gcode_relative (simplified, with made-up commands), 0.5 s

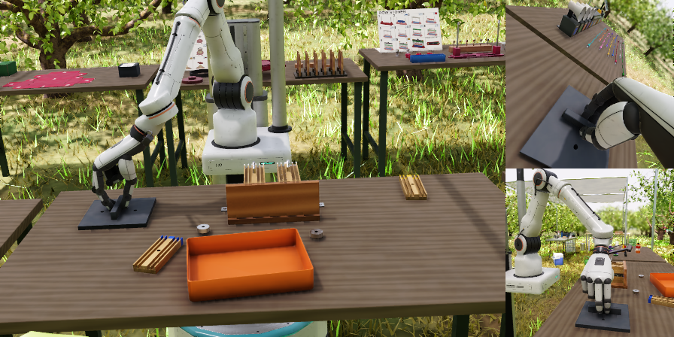R 533 -307 36, 1 -1 -100, 0 -100 1, 11, tips 22 51 177, 34 83 179, 9 84 178, -14 60 79, -31 59 72. Base. Camera 2033 118 667, -94 -3 -34, -2 100 -5

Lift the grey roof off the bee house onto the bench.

G91 G1 X0.0 Y-0.4 Z-0.5 A0.0 B0.0 C0.0 S32.5
M100 (thumb) -1.1 -22.1 1.3
M100 (index) 0.8 16.6 0.3
M100 (middle) 0.3 16.4 1.3
M100 (ring) 0.6 -2.0 6.3
M100 (little) -0.8 -0.7 1.2
